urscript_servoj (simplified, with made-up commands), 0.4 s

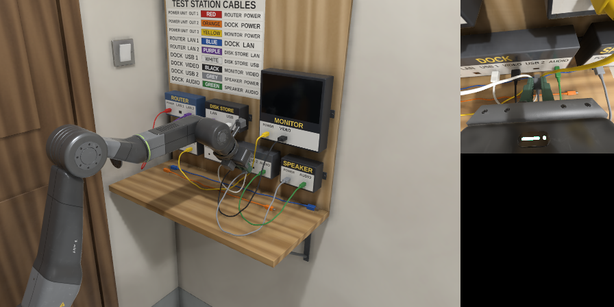R joints 3 28 60 4 48 -5, 732 -88 911, 71 1 -71, 2 -100 0, 15. Torso joints 125. Base. Camera -201 -777 1426, 72 58 -37, 63 -78 0
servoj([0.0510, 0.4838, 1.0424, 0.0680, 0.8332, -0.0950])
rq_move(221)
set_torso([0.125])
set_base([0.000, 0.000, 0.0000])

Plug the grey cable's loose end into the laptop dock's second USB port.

servoj([0.0490, 0.4845, 1.0444, 0.0666, 0.8309, -0.0928])
rq_move(255)
